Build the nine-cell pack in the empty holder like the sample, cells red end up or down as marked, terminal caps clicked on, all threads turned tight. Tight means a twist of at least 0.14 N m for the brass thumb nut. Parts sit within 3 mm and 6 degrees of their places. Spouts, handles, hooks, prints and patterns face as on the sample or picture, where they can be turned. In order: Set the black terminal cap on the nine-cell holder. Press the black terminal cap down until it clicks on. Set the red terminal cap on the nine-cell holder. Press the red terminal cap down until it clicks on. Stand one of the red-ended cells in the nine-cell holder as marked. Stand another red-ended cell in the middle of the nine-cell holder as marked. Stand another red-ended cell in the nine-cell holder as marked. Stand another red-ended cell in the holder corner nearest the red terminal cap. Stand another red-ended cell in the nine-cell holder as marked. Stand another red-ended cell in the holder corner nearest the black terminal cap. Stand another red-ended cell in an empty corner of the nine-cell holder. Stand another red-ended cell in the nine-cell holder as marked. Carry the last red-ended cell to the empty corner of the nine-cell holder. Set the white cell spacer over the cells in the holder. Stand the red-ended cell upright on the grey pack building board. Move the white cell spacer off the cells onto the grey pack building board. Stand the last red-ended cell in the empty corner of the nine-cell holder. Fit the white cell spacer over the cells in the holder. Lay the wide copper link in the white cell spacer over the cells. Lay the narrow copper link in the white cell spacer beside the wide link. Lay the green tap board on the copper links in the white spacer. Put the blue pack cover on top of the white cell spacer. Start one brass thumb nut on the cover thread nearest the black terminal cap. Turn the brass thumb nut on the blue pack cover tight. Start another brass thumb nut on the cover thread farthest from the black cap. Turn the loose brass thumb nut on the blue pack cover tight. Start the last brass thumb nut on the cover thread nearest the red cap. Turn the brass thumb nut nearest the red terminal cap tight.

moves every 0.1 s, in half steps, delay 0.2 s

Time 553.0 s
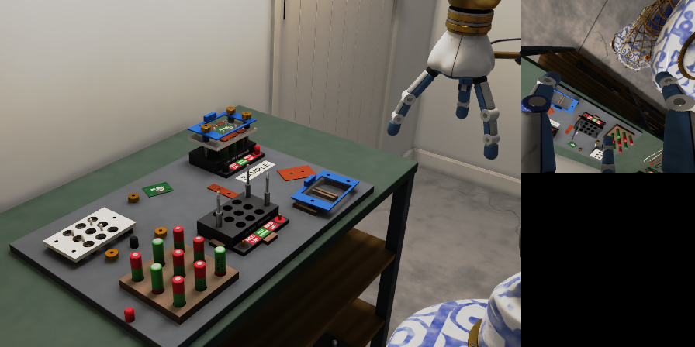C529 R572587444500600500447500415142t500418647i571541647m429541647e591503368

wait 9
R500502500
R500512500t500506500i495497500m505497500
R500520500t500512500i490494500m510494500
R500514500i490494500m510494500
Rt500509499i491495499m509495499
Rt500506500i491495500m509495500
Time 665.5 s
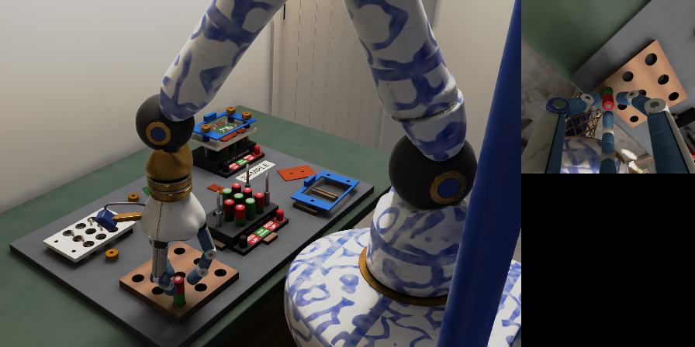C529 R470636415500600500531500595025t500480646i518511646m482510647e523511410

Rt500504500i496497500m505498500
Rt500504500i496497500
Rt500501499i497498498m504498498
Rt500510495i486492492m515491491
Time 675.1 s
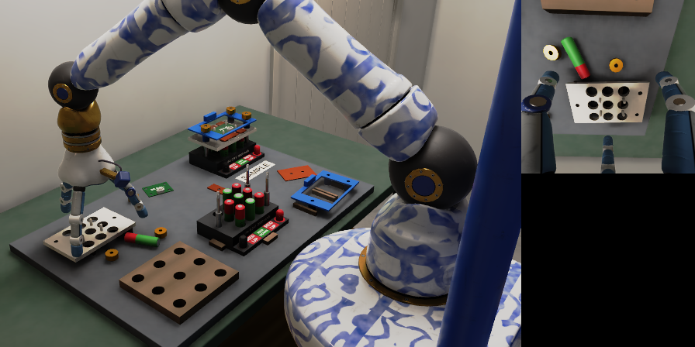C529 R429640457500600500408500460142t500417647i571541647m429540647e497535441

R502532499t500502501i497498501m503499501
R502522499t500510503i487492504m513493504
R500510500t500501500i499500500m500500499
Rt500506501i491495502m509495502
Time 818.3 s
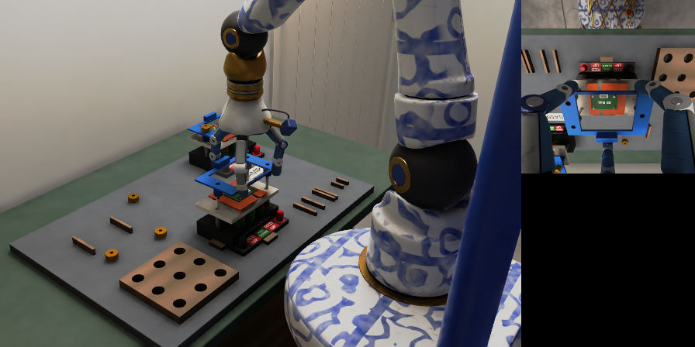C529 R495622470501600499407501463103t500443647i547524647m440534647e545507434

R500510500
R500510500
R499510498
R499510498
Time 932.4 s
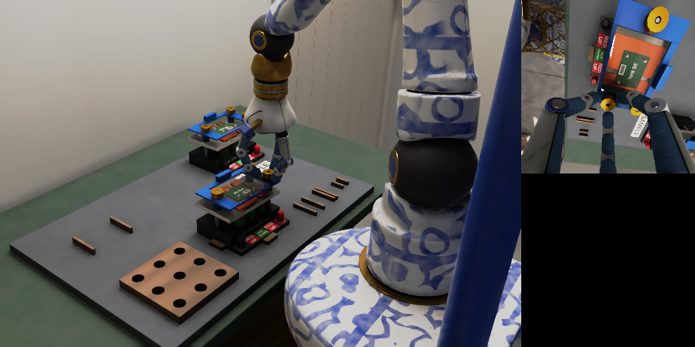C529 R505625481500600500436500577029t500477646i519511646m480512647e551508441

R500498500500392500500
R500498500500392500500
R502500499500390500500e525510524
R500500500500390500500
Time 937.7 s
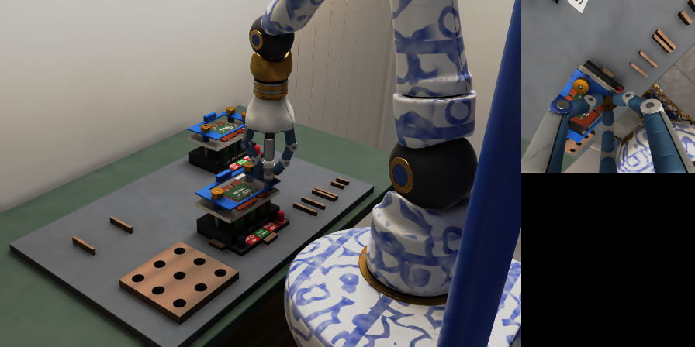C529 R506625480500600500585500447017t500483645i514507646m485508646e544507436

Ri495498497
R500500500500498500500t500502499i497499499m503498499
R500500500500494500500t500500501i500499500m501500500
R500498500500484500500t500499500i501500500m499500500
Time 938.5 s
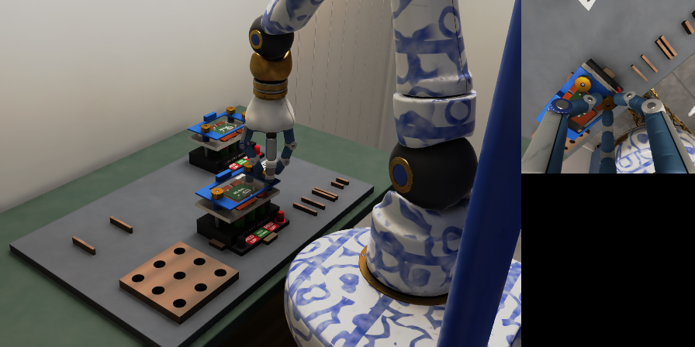C529 R505625481500600500593500464021t500481646i516509646m483509647e545507436

R500500500498392501500i503501500m498502500
R500500500498392501500t500499500i502501500e514502510
R500500500500390500500t500499501
R502498499500392500500t500499501i501501501
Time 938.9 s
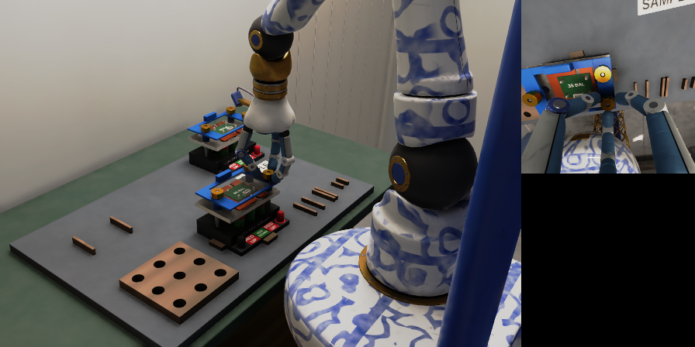C529 R505625481500600500592500539027t500479646i518510646m481511647e547507438

R500498500500392500500
R500500500498392501500t500499500
R500500500498390501500
R500500500500390500500e515502512
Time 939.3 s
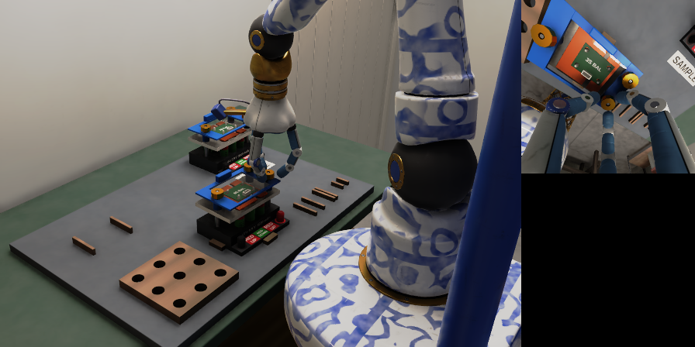C529 R505625480500600500543499590029t500477647i520511647m480511647e548507438

R500500500500390500500
R501500502500392500500
R500500500500392500500
R499500498500392500500
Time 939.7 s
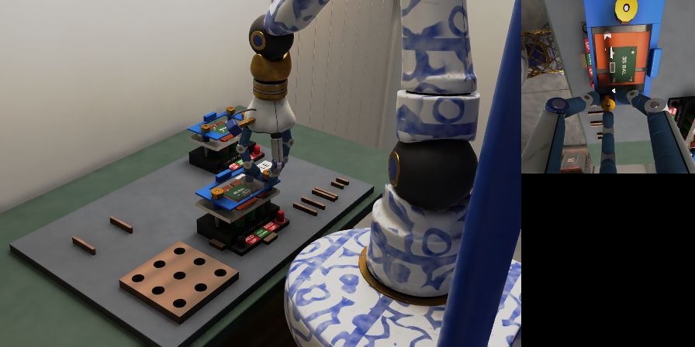C529 R505625480500600500462500593030t500477647i520511647m480511647e551508441

R500500500499390498500e519504518
R500500500497392499500
R500498500498392501500
R502500499500390500500
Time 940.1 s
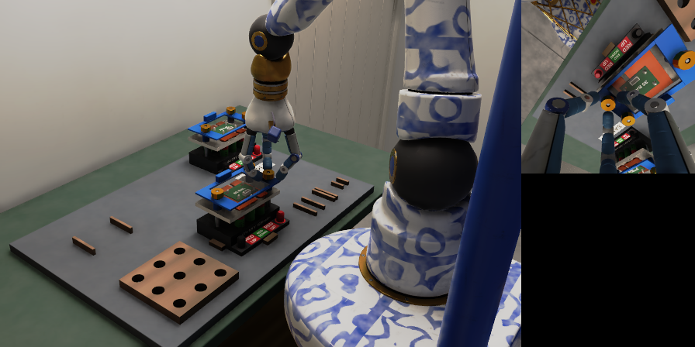C529 R505625480500600500403500525030t500477647i520511647m480511647e555509445

R500500500500392500500
R500500500500392500500e530512528
R500500500500390500500
R500500500500392500500
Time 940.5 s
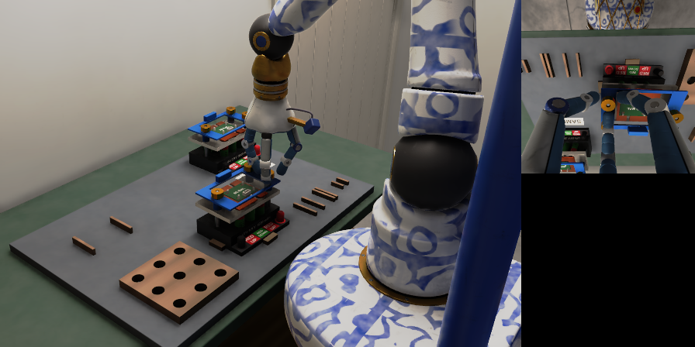C529 R505625480500600500416500446030t500477647i520511647m480511647e560511449

R498500501500392500500
R500498500500392500500
R502498499500392500500
R500500500500416500500
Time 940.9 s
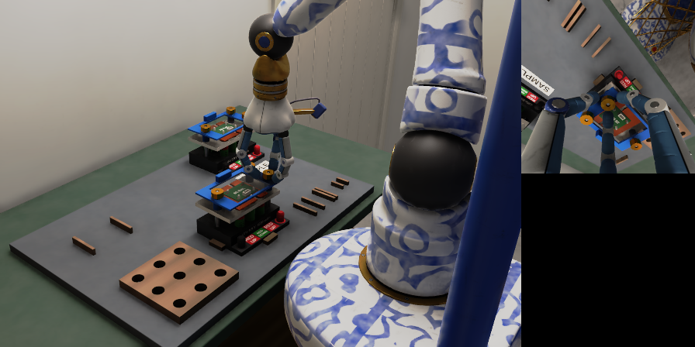C529 R505625480500600500473500404030t500477647i520511647m480511647e565514454

R501500502500460500500
R500500500
hold
hold
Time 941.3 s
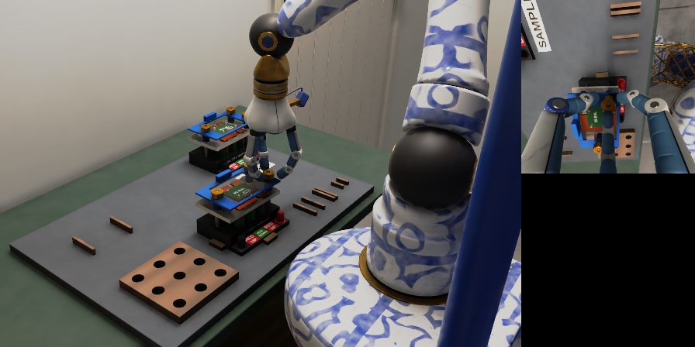C529 R506625481500600500531500405030t500477647i520511647m480511647e570518460

Rt500505500i495497500m505497500
R501500502
Rt500505500i495497500
R500500500499506498500t500501499i498499499m501499499
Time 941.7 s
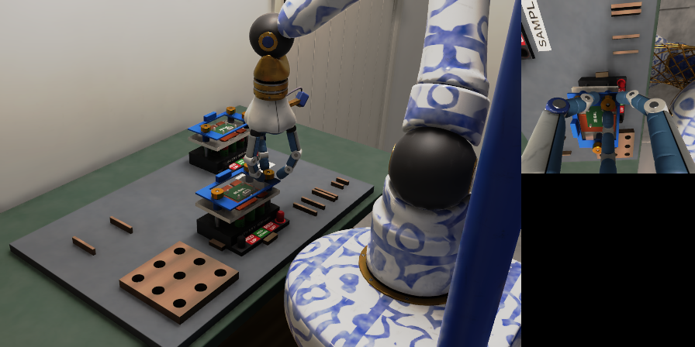C529 R506625480500600500531500405026t500479647i518510647m482510647e570518460

R500500500499518498500t500503498i495497497m505497497
R500502500500534500500t500505497i492496495m508495495
R500500500501564502500t500503499i496498498m505497498e484486479
R500500500500590500500i496498498m505497498
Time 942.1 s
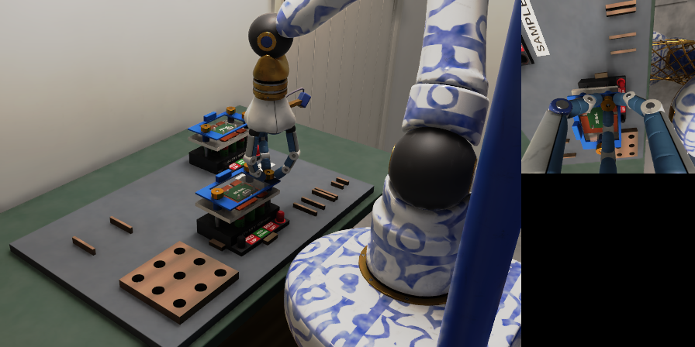C529 R506626481501600500521500402020t500482646i515508646m484509646e570518460

R500498500500600500500t500503499i495497498m506496498
R500498500500602500500t500504498i494497497m508495496
R500500500500602500500t500505498i492496496m508495496
R500500500500602500500t500506498i491496496m509494495
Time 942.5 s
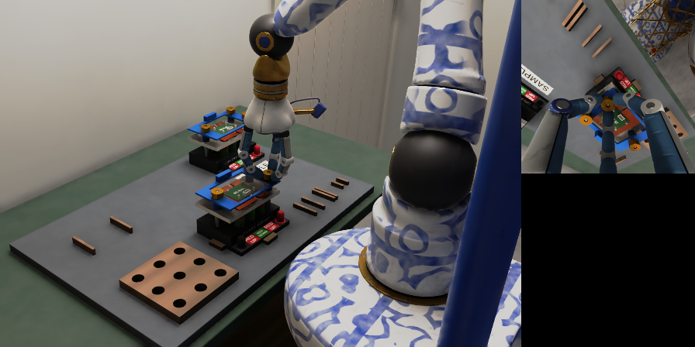C529 R506626480500600500456500410019t500483646i515508646m484509646e564513454

R500500500502602499500t500506497i490495495m510493495
R500500500502600499500
R501498502500602500500
R501498502500602500500e486496490
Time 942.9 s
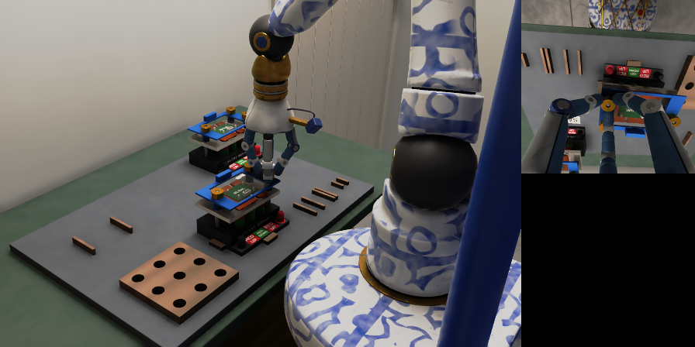C529 R505626480500600500403500476018t500483645i515508646m485509646e556509446

R501500502500602500500t500506498m510494495
R501500502500602500500
R500498500500602500500
R501500502500602500500
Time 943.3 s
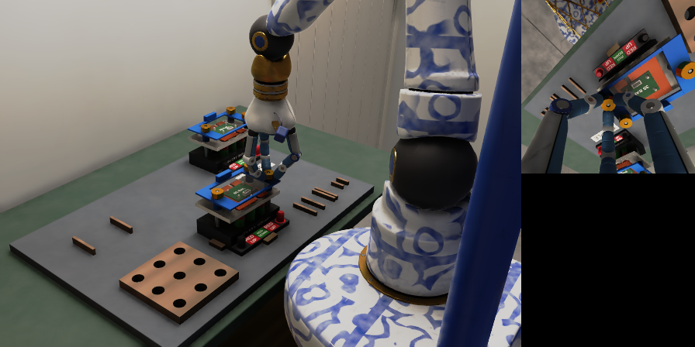C529 R505626480500600500409500542017t500483645i515508646m486509646e554508444

R501500502500600500500
R500498500500602500500
R500500500502602499500t500507497i489497495m508495496
R502500499501602497500
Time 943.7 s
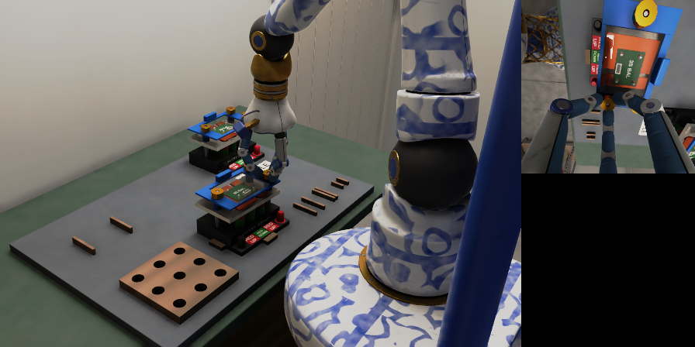C529 R505626481500600500464500593017t500483646i515507646m486508646e550508441

R500500500500602500500
R501500502500602500500
R503498501500602500500e498500497
R500500500500602500500
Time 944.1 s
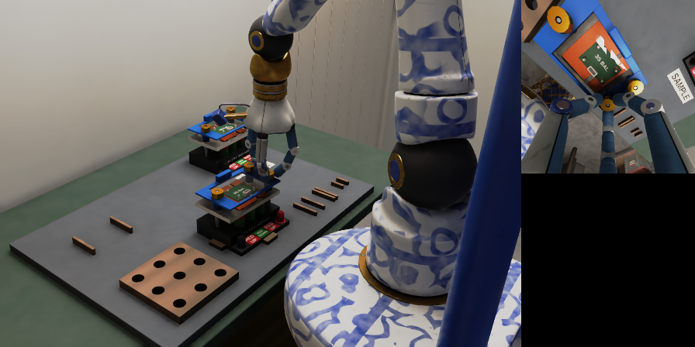C529 R505626481500600500549500587017t500483646i514508646m485508646e547507438

R502500499502602499500
R502500499502602499500i491495496m510495495
R500500500500602500500
R500498500500602500500
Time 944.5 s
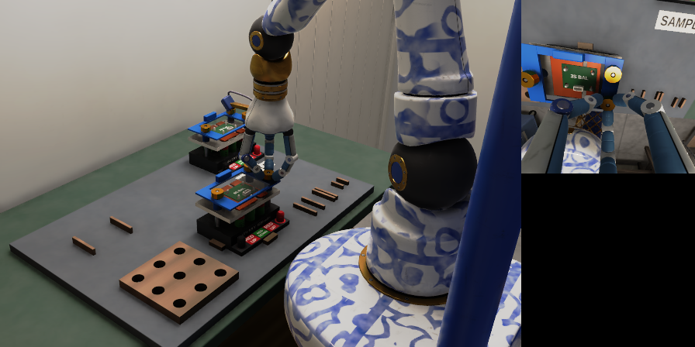C529 R505626481500600500593500537017t500483646i514508646m485508646e546507438

R500500500502602499500
R500500500502594499500
R500500500500558500500
R500500500500522500500
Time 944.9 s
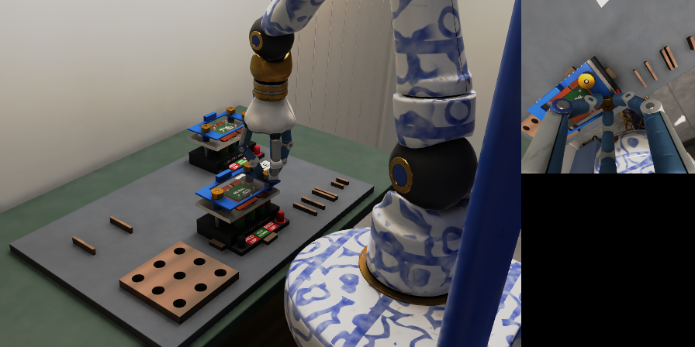C529 R506626481500600500593500462017t500483646i514508646m485508646e544507436

Rt500506497i492496496m508496496
Rt500504498i494497497m506497497
R500500500500498500500t500503499i496498498m505498498
R500500500500494500500t500501499i498499499m502499499
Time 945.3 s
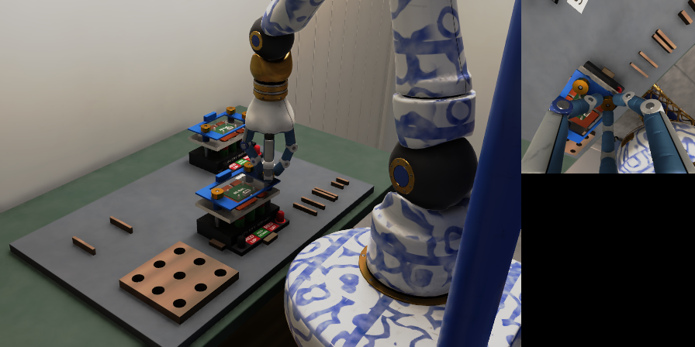C529 R506626481500600500584500446018t500483646i514508646m485509646e544507435

R500500500500490500500t500499500i501500500m500500499
R500500500500476500500t500499500i501500500m499501500
R500500500500456500500t500498500i502501500m499501500
R500500500500428500500t500497500i502501500m498501500
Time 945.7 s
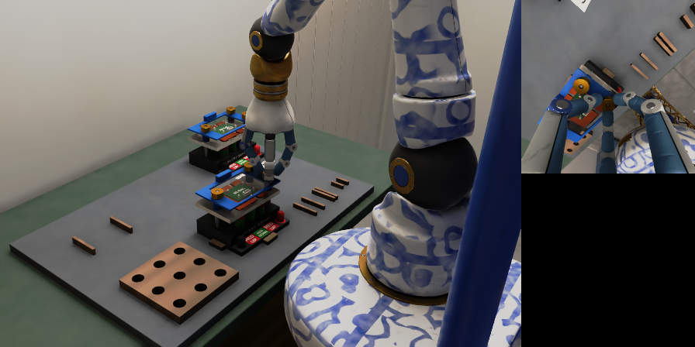C529 R505626481500600500589500455020t500482646i515509646m484509646e544507436

R500500500498404501500t500497500i503501500m498502500e511502510
R500498500498394501500i503502500m498502500
R501498502500392500500m498501500
R500500500500392500500t500499500m498501500
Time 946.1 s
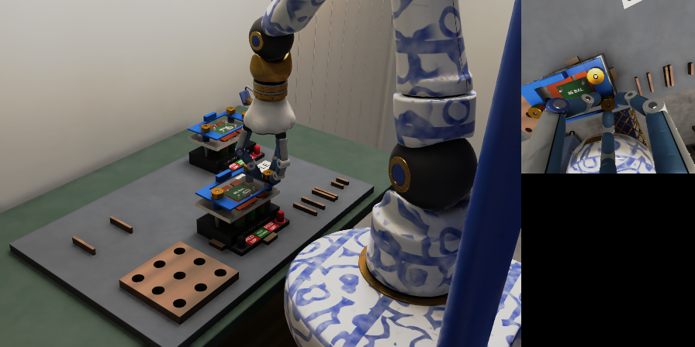C529 R505626481500600500598500519026t500479646i518510646m482511646e546507437

R500500500500390500500i501501500
R500500500500390500500t500499501
R502500499498390501500t500499501e515502512
R500500500498392501500
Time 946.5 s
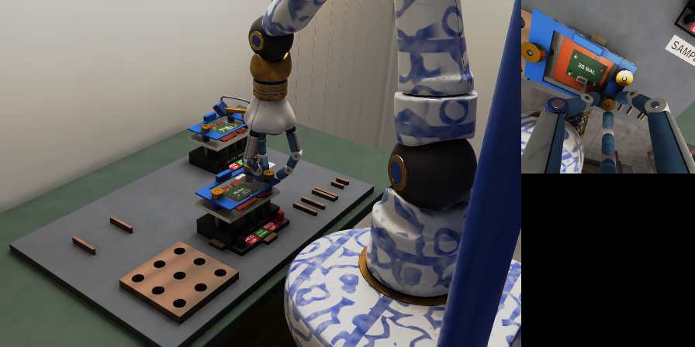C529 R505626481500600500561500580029t500478646i519511646m480511646e547507438

R501500502500392500500
R500500500500392500500
R500500500500392500500
R500498500498392501500e514502515
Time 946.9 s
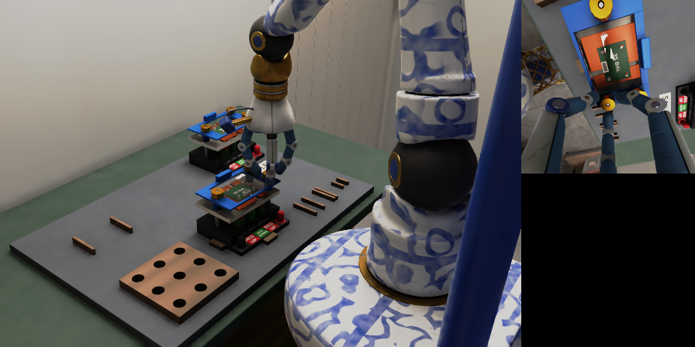C529 R505626481500600500472500596030t500477647i520511646m480512646e550508440

R500498500500390500500
R500500500500390500500
R500500500499392498500
R500500500500392500500e523508521
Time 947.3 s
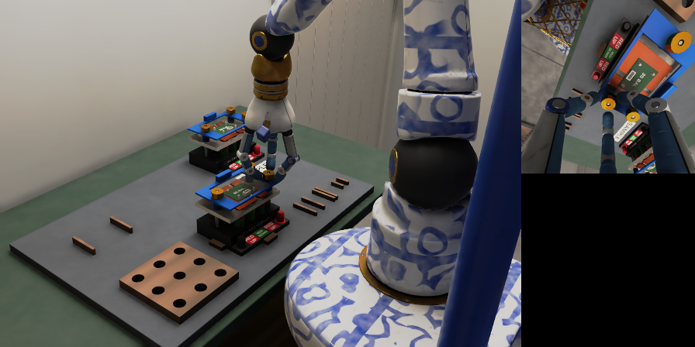C529 R505626480500600500411500545030t500477647i520511646m480512646e552508443

R500500500498392501500
R502500499498392501500
R500500500500390500500
R500500500500390500500
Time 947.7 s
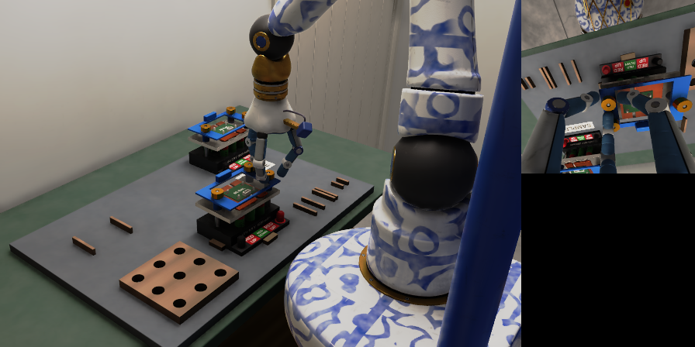C529 R506626481500600500403500475030t500477647i520511646m480512646e556509446

R500500500500392500500
R500500500500392500500e535520535
R500500500500390500500
R501500502500392500500
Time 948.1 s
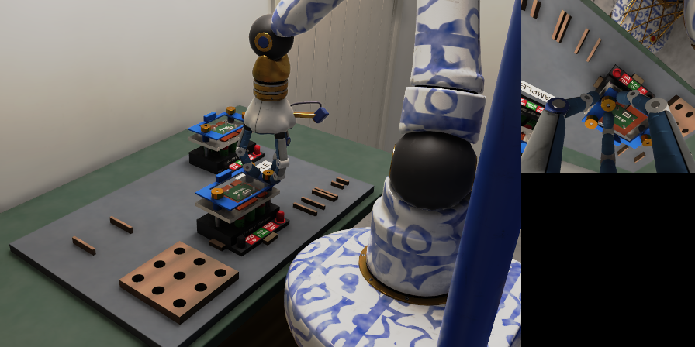C529 R506626480500600500453500412030t500477647i520511646m480512646e561512451

R500500500500400500500
R500500500500436500500
hold
hold
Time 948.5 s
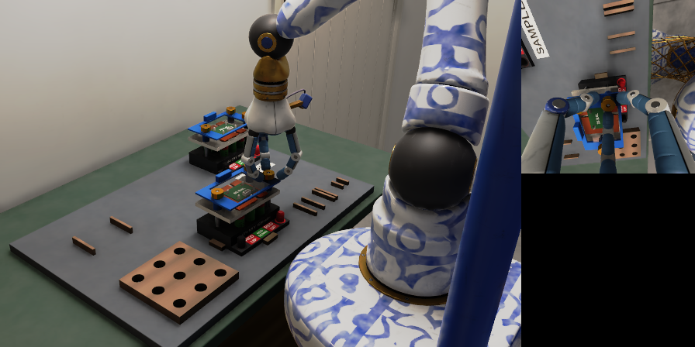C529 R506626481500600500530500405030t500477647i520511646m480512646e570518460

hold
R500498500t500503500i498499501m502499501
Rt500505500i497498501m503498501
Rt500505500i496498500m504498500
R500500500500506500500t500505500i495497500m505497500
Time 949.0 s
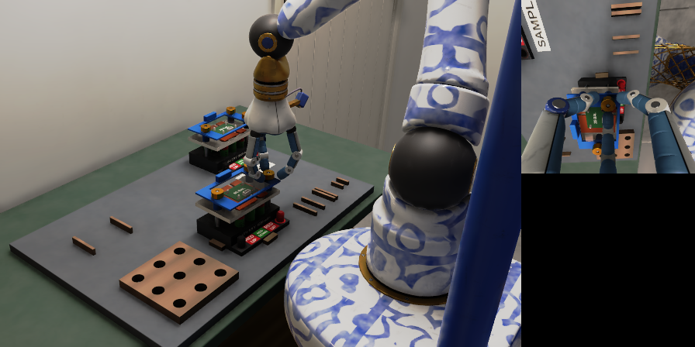C529 R506626481500600500531500405029t500477647i520511646m480511646e570518460

R500500500500518500500t500502499i497498499m503498499
R502500499500536500500t500505498i493496497m507496497
R502500499500566500500
R500500500500592500500t500505498i493497497m507496497
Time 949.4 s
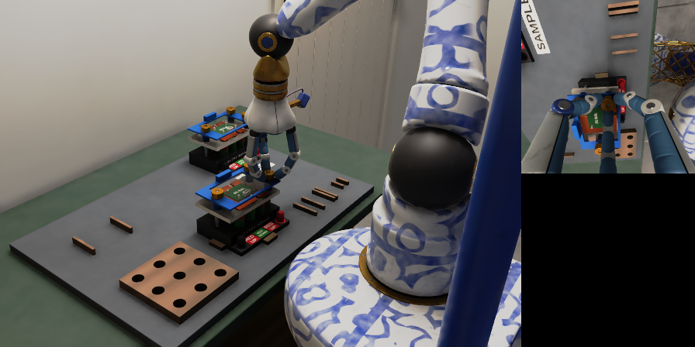C529 R506626481500600500525500403020t500483647i516509647m484509647e570518460

R500500500500602500500t500506498i493497497m508495496
R500498500500604500500t500506497i492496496m509494495
R500498500500606500500t500507497i491495496
R500500500500606500500i490495495m510493495e475488476
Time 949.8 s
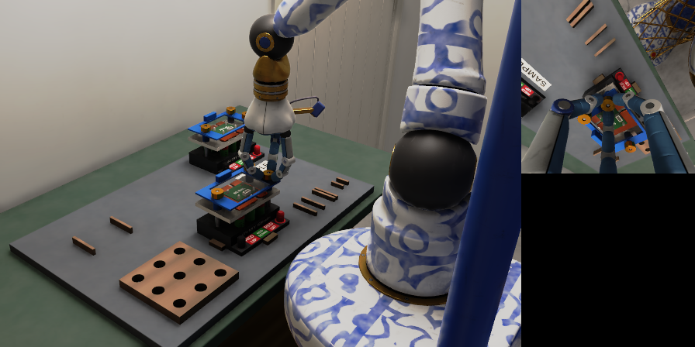C529 R506626480500600500455500411018t500484646i514508646m485509646e562512451

R500500500500606500500
R500498500500606500500
R500498500502606499500
R501500502499604498500
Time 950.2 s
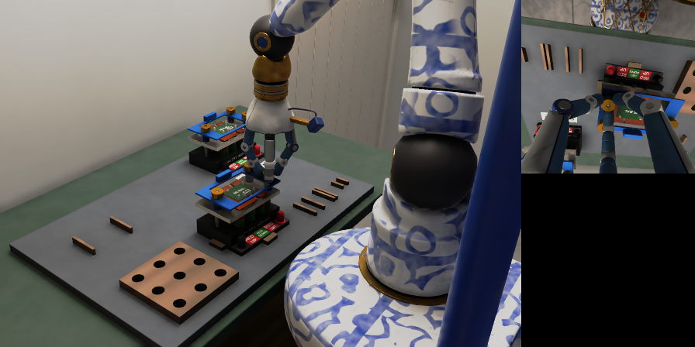C529 R506626480500600500408500462017t500484646i514508646m485509646e557510447

R501500502500606500500
R501498502500606500500
R500498500500606500500i489497495m507492495e491498489
R500500500500606500500t500506497i490499496m505492496
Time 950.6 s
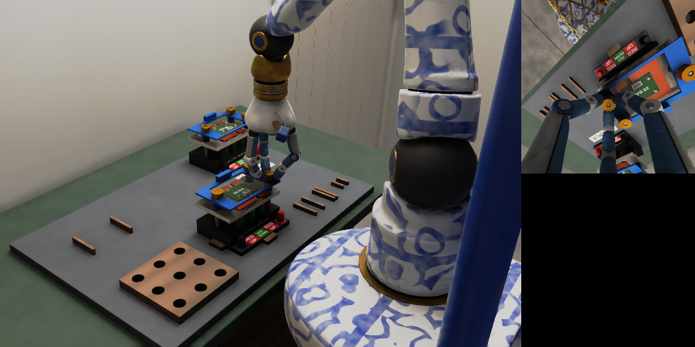C529 R506626480500600500408500540017t500484646i515507646m486509646e553508443

R500500500502606499500t500505498i491501497m503492497
R500498500501606497500
R500498500500606500500t500506497i489502496m503490497
R501500502500606500500t500507497i487503496m504488496
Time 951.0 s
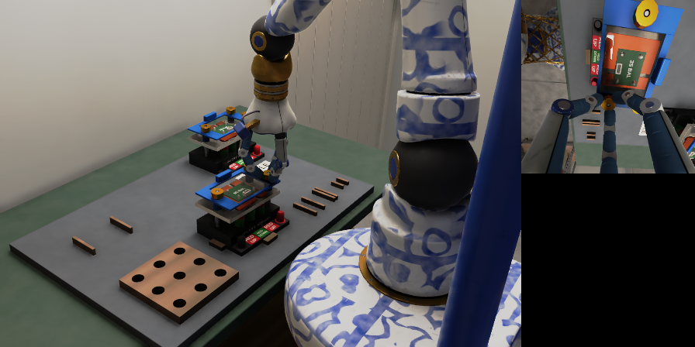C529 R505626480500600500465500594018t500483646i516505646m487511646e550508440

R501500502500606500500t500506497i488504496m503489496
R500500500502606499500t500507497i487504496m503488496
R502500499502608499500t500508496i487505496m504486495
R502500499500608500500i486504495
